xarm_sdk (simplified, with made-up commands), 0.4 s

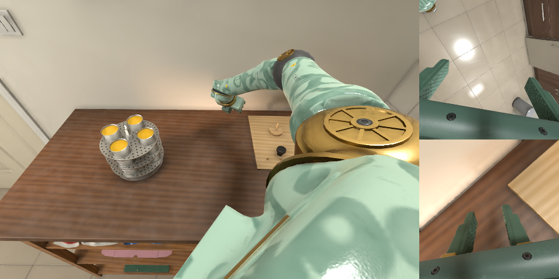R 421 -711 77, 4 -62 -78, -100 -8 1, 38. L 350 208 328, -19 48 -86, 4 88 48, 110. Base. Head -53 46. Camera 87 -65 614, 42 -56 -72, -80 -60 0
right.set_servo_cartesian([420.9, -711.3, 76.6, 179.0, -38.5, -85.0])
right.set_gripper_position(290)
left.set_servo_cartesian([349.9, 208.0, 327.8, 150.8, -10.8, -176.7])
left.set_gripper_position(850)
base.move(0.0, 0.0, 0.0)
head.move(-53.5, 45.7)

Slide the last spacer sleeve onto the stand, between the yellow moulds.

right.set_servo_cartesian([420.8, -711.1, 76.6, 179.1, -38.4, -85.0])
left.set_servo_cartesian([349.7, 208.1, 327.8, 150.8, -10.8, -176.7])
base.move(-49.2, -33.2, -4.2)
